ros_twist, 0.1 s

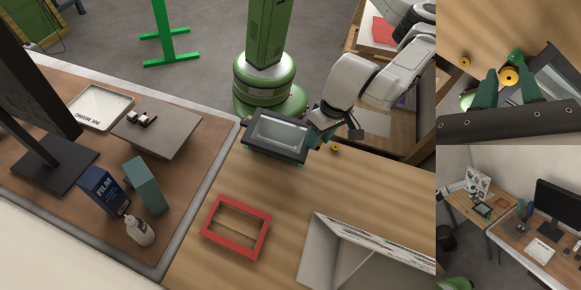R 683 -519 129, 0 0 -100, -14 -99 0, 35. Base. Camera 872 -969 692, -49 31 -81, 56 83 -3

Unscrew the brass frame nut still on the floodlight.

twist: {linear: {x: -0.004, y: 0.002, z: 0.003}, angular: {x: 0.05, y: 0.00, z: -2.07}}
gripper: {position: 0.035}
cmd_vel: {linear: {x: 0.000, y: 0.000}, angular: {z: 0.00}}
